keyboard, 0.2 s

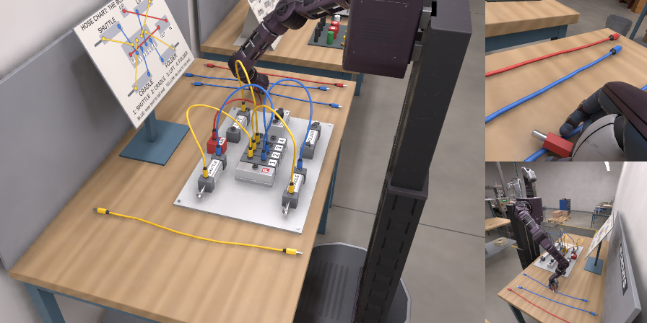R 49 961 1600, -15 88 45, 98 7 19, 14, tips 13 20 104, 13 58 105, 5 36 63, -8 34 56, -18 32 50. Base. Camera 1839, 0 64 77, 100 1 0

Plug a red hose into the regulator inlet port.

> x7 thumb 0 5 0 index 0 -6 0
